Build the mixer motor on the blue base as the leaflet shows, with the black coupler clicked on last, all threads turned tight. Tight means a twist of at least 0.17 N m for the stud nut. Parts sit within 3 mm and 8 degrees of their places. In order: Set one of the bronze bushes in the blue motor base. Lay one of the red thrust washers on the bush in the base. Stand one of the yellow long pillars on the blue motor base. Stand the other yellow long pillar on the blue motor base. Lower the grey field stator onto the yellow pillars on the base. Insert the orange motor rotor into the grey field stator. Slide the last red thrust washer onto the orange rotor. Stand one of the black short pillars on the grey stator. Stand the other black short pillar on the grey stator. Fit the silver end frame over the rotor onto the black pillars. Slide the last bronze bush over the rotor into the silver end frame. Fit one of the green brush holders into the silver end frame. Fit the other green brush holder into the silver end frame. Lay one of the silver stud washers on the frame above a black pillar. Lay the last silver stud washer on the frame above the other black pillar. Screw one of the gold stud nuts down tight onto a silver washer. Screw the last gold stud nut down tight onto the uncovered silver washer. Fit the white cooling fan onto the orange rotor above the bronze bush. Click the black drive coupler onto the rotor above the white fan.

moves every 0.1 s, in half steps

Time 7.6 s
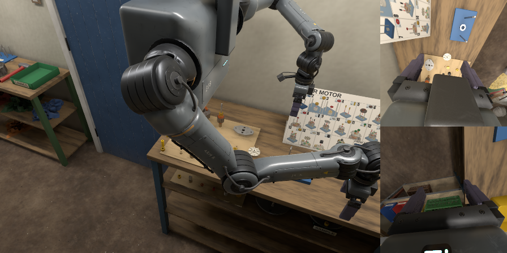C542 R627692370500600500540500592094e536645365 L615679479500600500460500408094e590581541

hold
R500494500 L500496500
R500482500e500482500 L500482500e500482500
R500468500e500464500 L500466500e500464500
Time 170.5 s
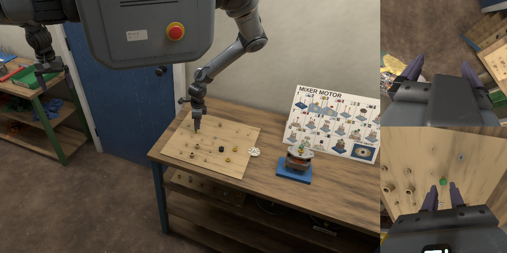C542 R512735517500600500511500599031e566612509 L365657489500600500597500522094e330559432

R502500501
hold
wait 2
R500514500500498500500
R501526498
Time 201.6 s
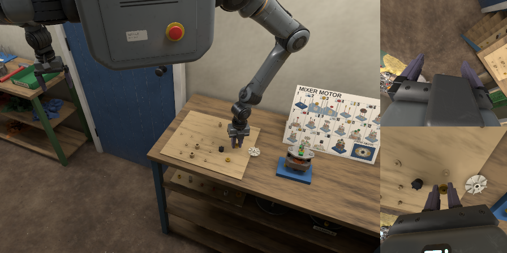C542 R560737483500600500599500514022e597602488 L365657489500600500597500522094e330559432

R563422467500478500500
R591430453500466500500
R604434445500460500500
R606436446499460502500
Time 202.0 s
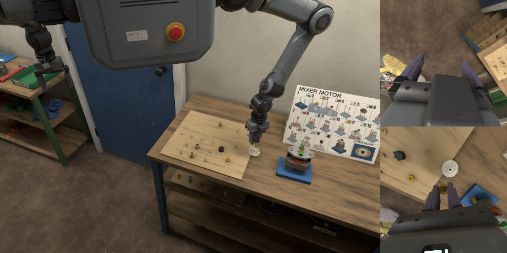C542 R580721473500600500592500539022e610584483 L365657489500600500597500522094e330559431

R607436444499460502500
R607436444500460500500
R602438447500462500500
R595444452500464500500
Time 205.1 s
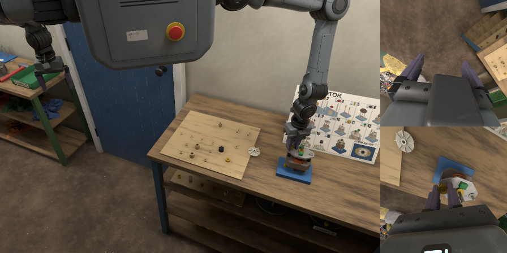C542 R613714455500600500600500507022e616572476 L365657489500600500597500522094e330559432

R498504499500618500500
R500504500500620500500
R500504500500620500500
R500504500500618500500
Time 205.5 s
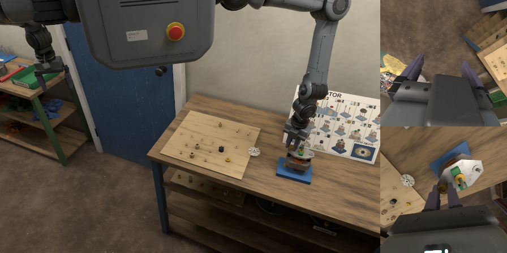C542 R613714455500600500567500426022e616571475 L365657489500600500597500522094e330559432

R500504500500618500500
R500504500500618500500
R500504500500618500500
R500504500500618500500
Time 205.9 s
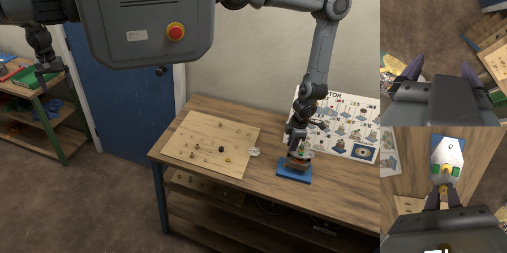C542 R613714456500600500485500401022e616571474 L365657489500600500597500522094e330559432

R502504501500620500500
R502504501500620500500
R502504501500618500500
R502504501500618500500
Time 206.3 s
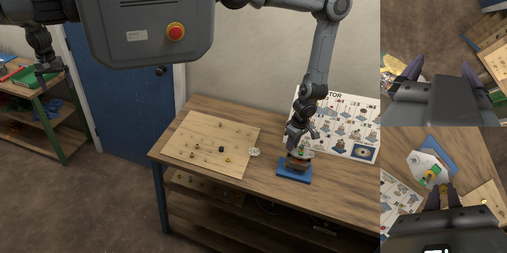C542 R613714456499600500413500450022e617571473 L365657489500600500597500522094e330559432

R502504501500618500500
R503504499500618500500e498504506
R503504499500618500500
R503504499500620500500
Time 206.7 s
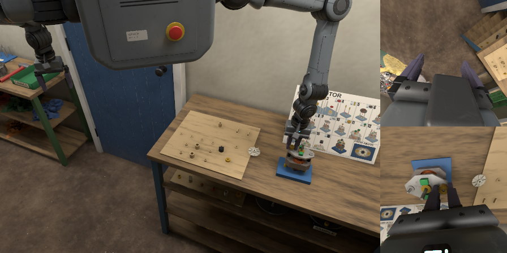C542 R613714456500600501407500536022e616571474 L365657489500600500597500522094e330559432

R503504499500612500510
R503504499500568500508
R501504498500524500500
hold
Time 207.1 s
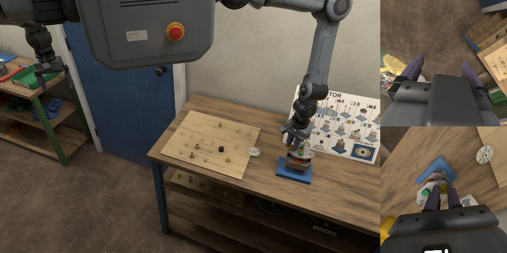C542 R613715456500600501438500579022e617571473 L365657489500600500597500522094e330559432

hold
hold
hold
hold
R500504500
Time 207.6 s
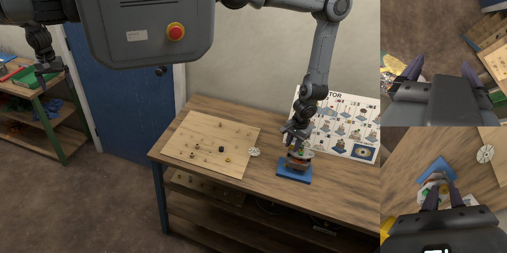C542 R614715456500600500438500579030e616572473 L365657489500600500597500522094e330559432

hold
hold
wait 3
R500500500500450500500
R500500500500400500500
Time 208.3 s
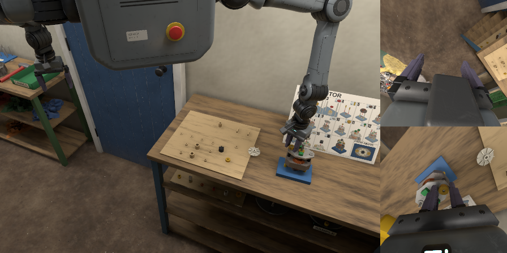C542 R613715456500600501427500568030e616572473 L365657489500600500597500522094e330559432

R500500500500386500500
R498500499500384500500
R498500499500384500500
R497500501500384500500
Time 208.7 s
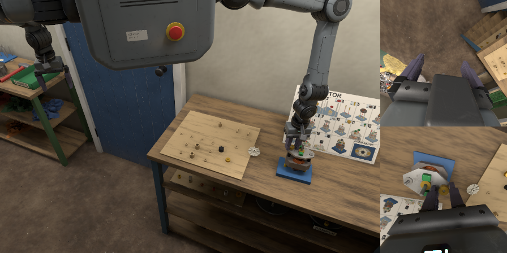C542 R613715456500600500401500486030e616572474 L365657489500600500597500522094e330559432

R499500502500384500500
R500500500500384500500
R501500498500384500500
R499500497500384500500
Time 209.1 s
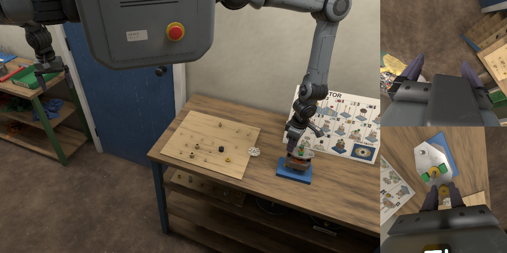C542 R613715456499600500449499414030e616572474 L365657489500600500597500522094e330559432

R500500500502384501500
R500500500502384501500
R501500498500384500500e497504507
R501500498500384500500
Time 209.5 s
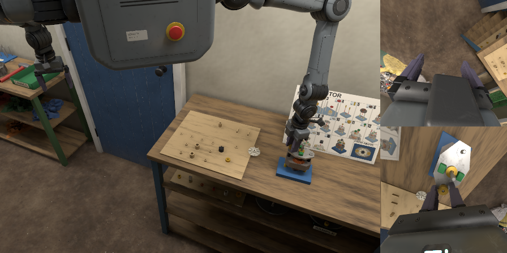C542 R613715455499600499535500406030e616572475 L365657489500600500597500522094e330559432

R501500503500382500500
R501500498501384498500
R500500500502384501500
R500500500500384500500
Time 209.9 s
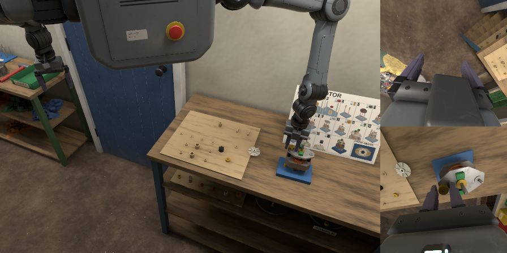C542 R613715455500600500595500469030e616572475 L365657489500600500597500522094e330559432

R502500501500384500500
R500500500500384500500
R500500500500384500500
R500500500500384500500
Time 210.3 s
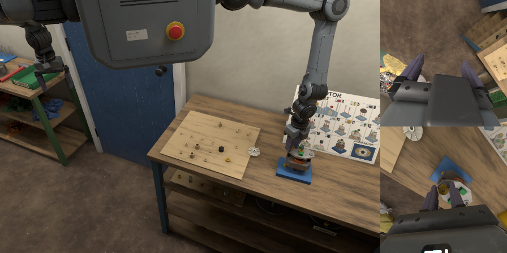C542 R613715455500600500584500555030e616572476 L365657489500600500597500522094e330559432

R500500500500386500500
R499500502500396500483e497502512
R499500502500434500500
R499500502500474500500
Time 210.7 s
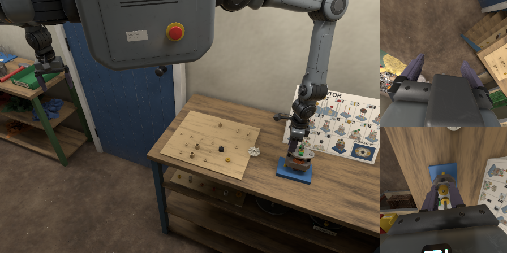C542 R613715456501600500526500596030e615573477 L365657489500600500597500522094e330560432

R502500496500494500500
hold
hold
hold
hold
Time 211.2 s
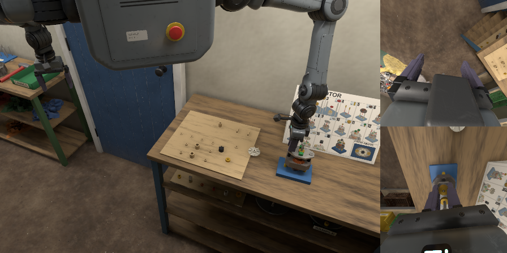C542 R613715456501600500524500597021e615573477 L365657489500600500597500522094e330559432

R500500500500550500500
R500500500500600500500
R500500500500614500500
R500500500500614500500
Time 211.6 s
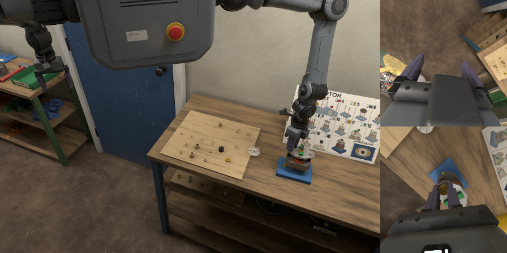C542 R613715456500600499581500558021e616572476 L365657489500600500597500522094e330559432

R500500500500616500500
R500500500500616500500
R500500500500616500500
R500500500500616500500
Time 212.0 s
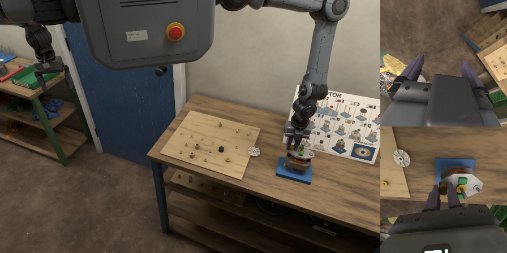C542 R613715456500600499596500473021e616572476 L365657489500600500597500522094e330559432

R500500500500616500500
R500500500500616500500
R500500500500616500500
R500500500500616500500
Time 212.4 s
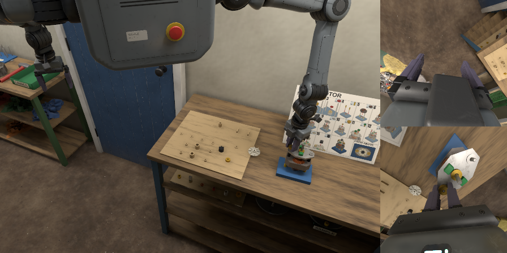C542 R613715456500600500539500408021e616572475 L365657489500600500597500522094e330559432

R500500500500616500500
R500502500500616500500
R500502500500616500500
R500502500500616500500
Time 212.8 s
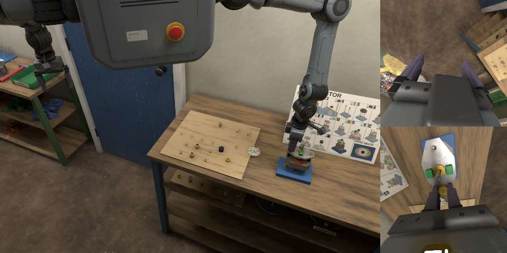C542 R613715456500600500453500412021e616572474 L365657489500600500597500522094e330559432

R500502500500616500500
R500502500500616500500
R500502500500616500500
R500502500500616500500e498502504
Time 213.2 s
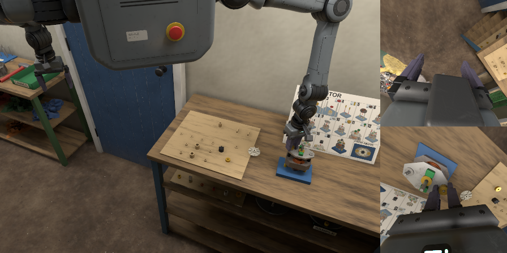C542 R613715456500600501402500482021e616572473 L365657489500600500597500522094e330559432

R500502500500616500500
R500502500500616500500
R500502500500616500500
R500502500500608500510
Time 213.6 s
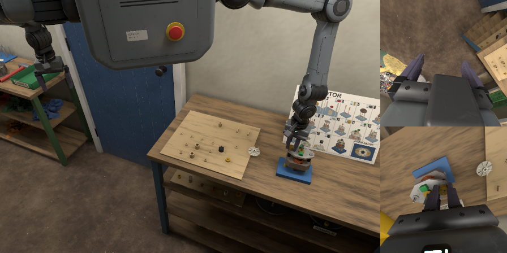C542 R613715456501600500423500564021e616572473 L365657489500600500597500522094e330559432

R500502500500566500508
R500502500500522500500
hold
hold
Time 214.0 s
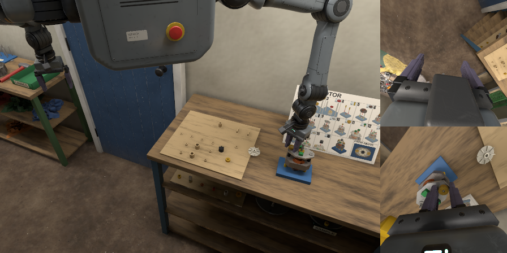C542 R613715456501600500437500578029e617572473 L365657489500600500597500522094e330559432

hold
hold
hold
R501500498500450500500
R501500498500400500500
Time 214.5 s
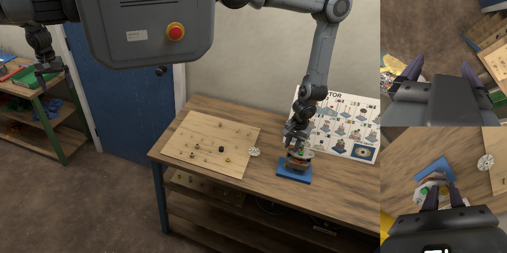C542 R613715455500600500419500558029e616572473 L365657489500600500597500522094e330559432

R500500500500386500500
R499500502500384500500
R500500500500384500500
R500500500500384500500
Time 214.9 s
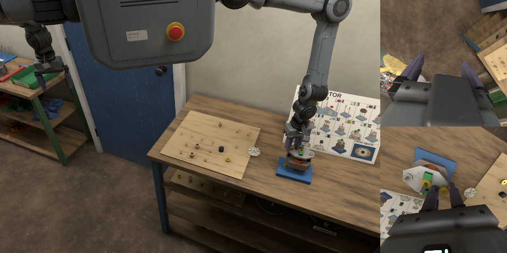C542 R613715455500600500404500474029e616572473 L365657489500600500597500522094e330559432

R500500500500384500500
R499500502500384500500
R500500500500382500500e497498512
R500498500500384500500
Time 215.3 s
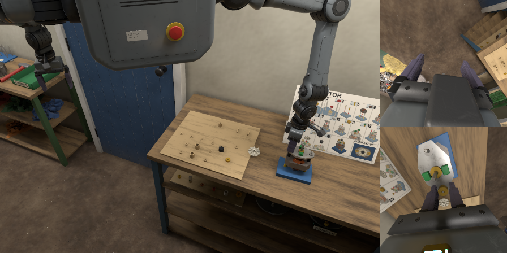C542 R613715456499600500461500408029e616572474 L365657489500600500597500522094e330559432

R501500503500384500500
R502500496500384500500
R500500500500384500500
R500500500500384500500
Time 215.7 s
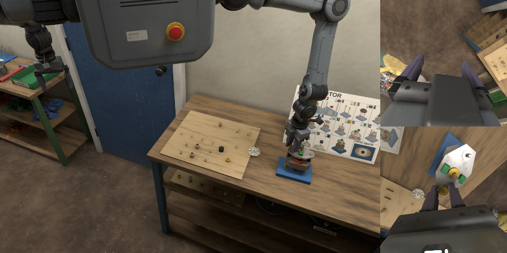C542 R613715456500600500547500412029e616572475 L365657489500600500597500522094e330559432

R500500500500382500500
R500500500500382500500
R499500502500384500500
R500500500500384500500
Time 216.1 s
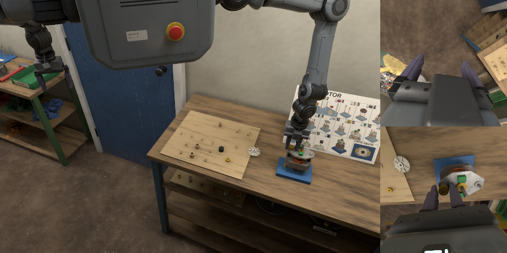C542 R613715456500600499598500482029e616572475 L365657489500600500597500522094e330559432

R500500500500384500500
R500500500500384500500
R500500500500384500500
R500500500500384500500
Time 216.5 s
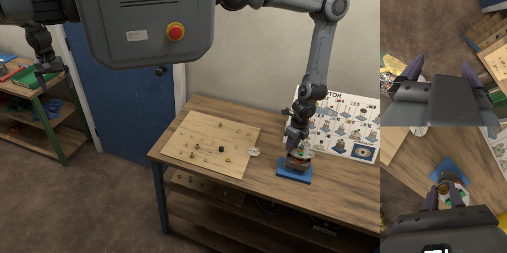C542 R613715455501600500575500566029e616572476 L365657489500600500597500522094e330559432

R500500500500386500500e496504509
R500500500500396500484
R499500502500434500500
R499500497499474502500
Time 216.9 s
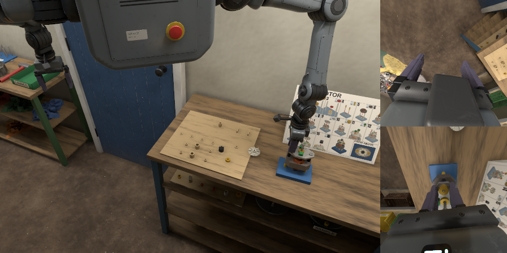C542 R613715455501600500523500597029e615573477 L365657489500600500597500522094e330559432

R500500500
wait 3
R500500500500500500492
hold
hold
R500500500500550500500
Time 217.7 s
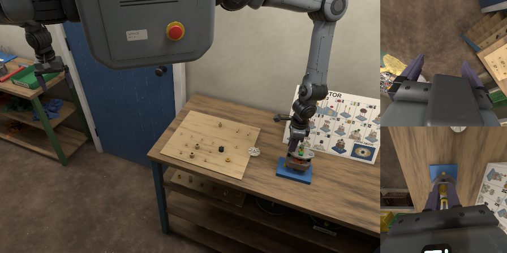C542 R613715456500600500522500598020e615573477 L365657489500600500597500522094e330559432

R500500500500600500500
R500500500500616500500
R500500500500616500500
R500500500500616500500
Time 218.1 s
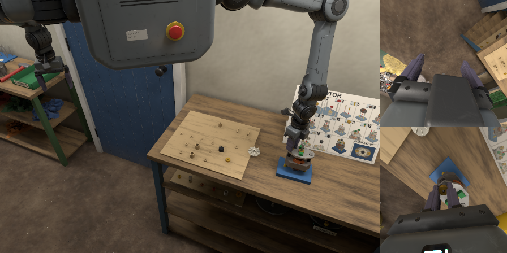C542 R613715456500600500587500550020e616573476 L365657489500600500597500522094e330559432

R500500500500616500500
R500500500500616500500
R500500500500616500500
R500500500500616500500
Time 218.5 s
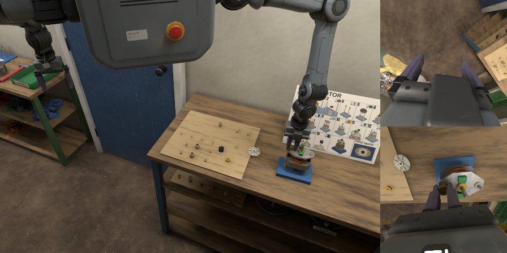C542 R613715456500600500593500464020e616572475 L365657489500600500597500522094e330559432

R500500500500616500500
R500500500499616502500
R500500500499616502500
R500500500500618500500
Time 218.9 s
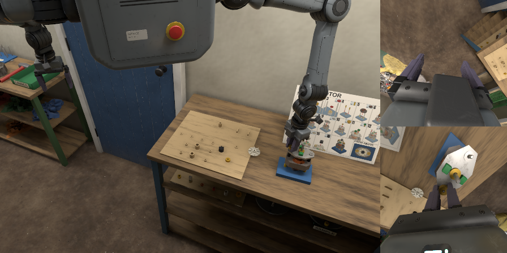C542 R613715456500600500530500405020e616572474 L365657489500600500597500522094e330559432

R500500500500618500500e499504502
R500500500500616500500
R500500500500616500500
R500500500500616500500
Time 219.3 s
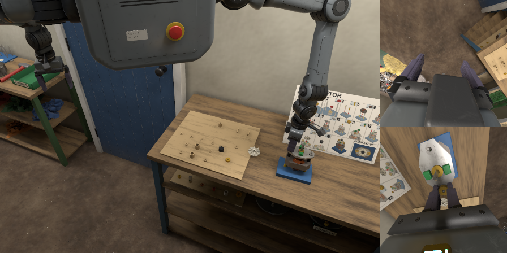C542 R613715456500600500444500417020e616572474 L365657489500600500597500522094e330559432

R501500498500616500500
R501500498500616500500
R500500500500616500500
R500502500500616500500
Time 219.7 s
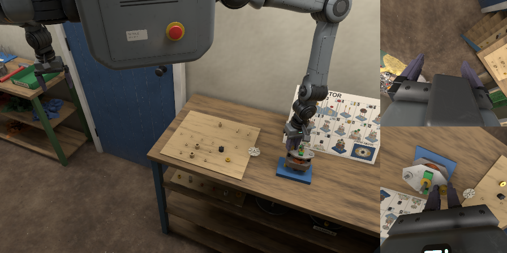C542 R613715456500600500400500492020e616572473 L365657489500600500597500522094e330559432

R500502500500616500500
R500502500500618500500
R500502500500608500510
R500502500500566500509
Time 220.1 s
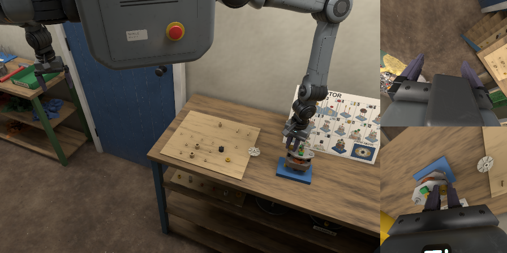C542 R613715456500600500430500571020e617572472 L365657489500600500597500522094e330559432

R500500500500522500500
R500500500
hold
R500500500500500500500
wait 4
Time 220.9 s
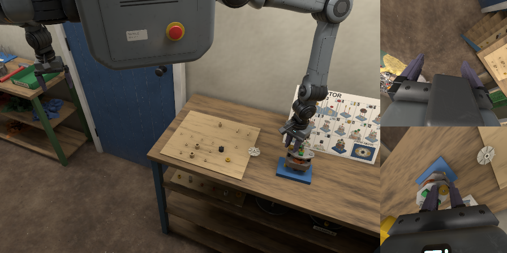C542 R613715456501600500437500578029e617572472 L365657489500600500597500522094e330559432

R500500500500450500500
R500500500500400500500e498506506
R500500500502386501500
R500500500500384500500
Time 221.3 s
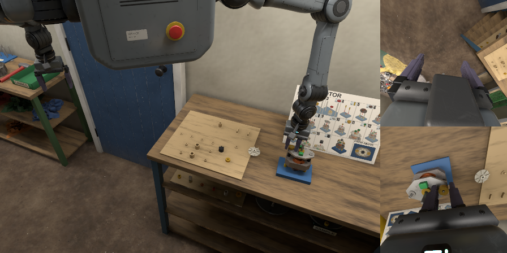C542 R613716456500600501404500529029e616572473 L365657489500600500597500522094e330559432

R501500498500384500500
R500500500500384500500
R500500500500384500500
R500500500500384500500
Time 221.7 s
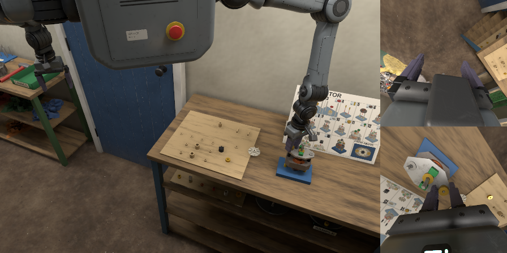C542 R613716455499600500418500443029e616572473 L365657489500600500597500522094e330559432

R502500501500384500500
R500500500500382500500
R500500500500382500500
R500500500500384500500
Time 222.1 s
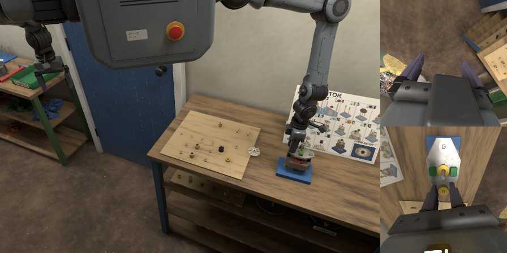C542 R613716456499600500494500400029e616572474 L365657489500600500597500522094e330559432

R500500500500384500500e498502510
R500500500500384500500
R499500502502384501500
R501500498500384500500
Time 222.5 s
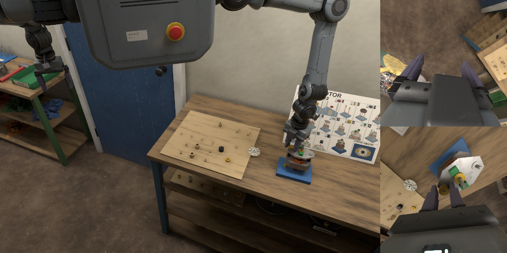C542 R613716456500600499574500432029e616573475 L365657489500600500597500522094e330559432

R500500500500384500500
R499500502502384501500
R500500500502384501500
R500500500500384500500
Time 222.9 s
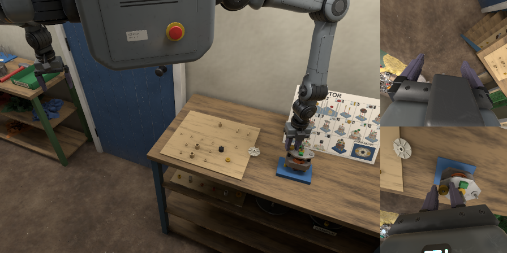C542 R613716456500600500599500515029e616573476 L365657489500600500597500522094e330559432

R500500500500384500500
R500500500500384500500
R500500500500386500500
R500500500500396500484e496504509
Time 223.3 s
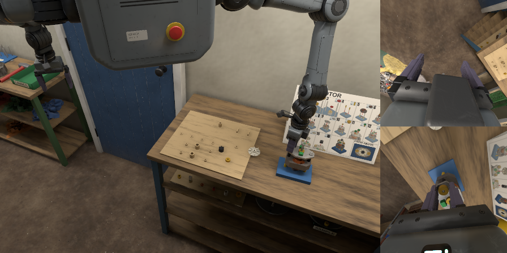C542 R613716456500600500550500586029e616573476 L365657489500600500597500522094e330559432

R500500500500434500500
R499500502500474500500
R501500498500494500500
hold
